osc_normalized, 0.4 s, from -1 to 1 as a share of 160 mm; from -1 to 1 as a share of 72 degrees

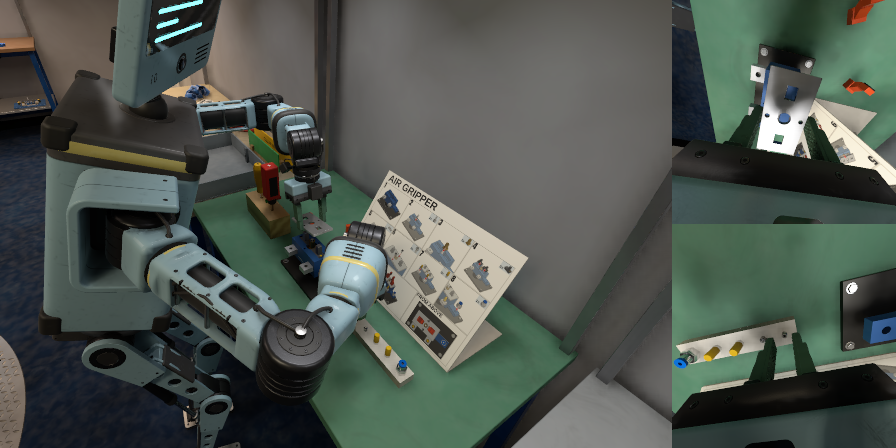R 442 -299 909, -1 1 -100, -22 98 1, 23. L 407 -59 1010, 3 -17 -99, 97 22 -1, 58. Base. Camera 165 -822 1578, 31 75 -58, 93 -36 3

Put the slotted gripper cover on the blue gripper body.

[0.000, 0.000, 0.000, 0.000, 0.000, 0.000, 0.58, -0.036, -0.117, -0.068, -0.007, -0.006, 0.000, 0.13, 0.000, 0.000, 0.000]
